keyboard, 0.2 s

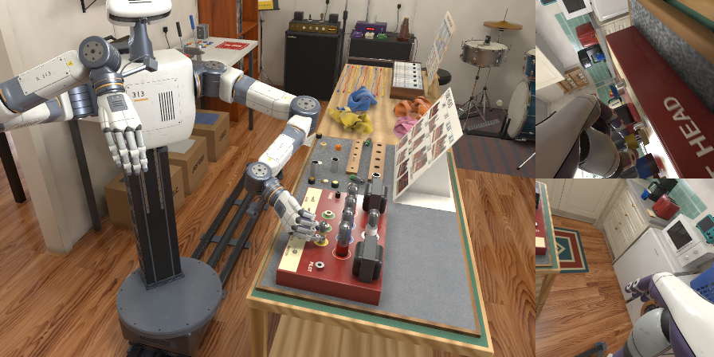R -288 452 844, 0 100 0, 50 0 -86, 96, tips 15 -12 123, 21 106 124, 4 106 125, -13 107 122, -28 104 102. L 148 697 895, 92 38 -7, 9 -2 100, 7, tips 16 -32 124, 16 -63 125, 7 -45 63, -10 -43 56, -22 -42 51. Base. Camera 788, 1 51 86, 100 -2 0

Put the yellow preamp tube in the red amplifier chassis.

L> f3 w1 x7
